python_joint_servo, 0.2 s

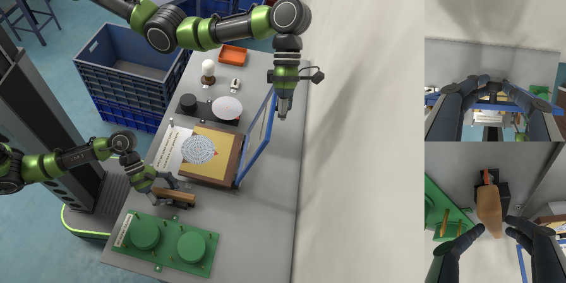R joints -23 -20 119 -54 -87 -45, 458 -207 881, 69 -6 -72, 12 99 4, 34, tips 0 -26 146, 12 25 146, -12 25 147. L joints -17 67 51 38 -97 107, 768 -61 1192, 20 -3 -98, -14 -99 0, 17, tips 0 18 145, 12 -17 146, -12 -15 146. Torso joints 650. Base. Camera 611 -550 1761, -3 54 -84, 99 10 3
right.servo_j([-0.406, -0.356, 2.085, -0.940, -1.514, -0.789])
right.gripper.move(0.034)
right.move_thumb(0.000, -0.026, 0.146)
right.move_index(0.012, 0.025, 0.146)
right.move_middle(-0.012, 0.025, 0.147)
left.servo_j([-0.305, 1.177, 0.886, 0.663, -1.695, 1.868])
left.gripper.move(0.017)
left.move_thumb(0.000, 0.018, 0.145)
left.move_index(0.012, -0.017, 0.146)
left.move_middle(-0.012, -0.015, 0.146)
torso.move(0.650)
base.move(0.000, 0.000, 0.000)

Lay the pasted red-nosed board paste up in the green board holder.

right.servo_j([-0.490, -0.370, 2.181, -0.960, -1.661, -0.762])
right.move_middle(-0.012, 0.024, 0.147)
left.servo_j([-0.305, 1.177, 0.890, 0.662, -1.697, 1.866])
left.gripper.move(0.002)
left.move_thumb(0.000, 0.004, 0.140)
left.move_index(0.012, -0.004, 0.141)
left.move_middle(-0.012, -0.005, 0.142)
